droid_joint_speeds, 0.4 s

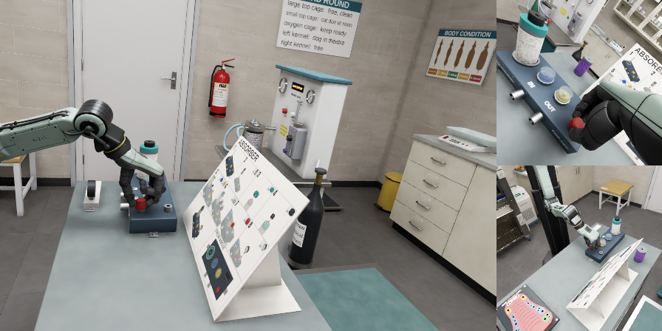R joints -16 11 101 20 -81 -33, 570 229 79, 0 -1 -100, 62 78 0, 19, tips 21 36 148, 30 74 150, 9 74 149, -13 48 75. Torso joints 791. Base. Camera 1038 -528 524, -23 92 -33, 95 29 15

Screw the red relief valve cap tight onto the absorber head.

[0.01, 0.01, -0.01, 0.01, -0.01, -0.04, 0.97, -0.003, -0.006, 0.007, 0.000, 0.001, 0.004, -0.002, 0.001, 0.004, 0.000, 0.000, -0.006, 0.000, 0.000, 0.000, 0.000]
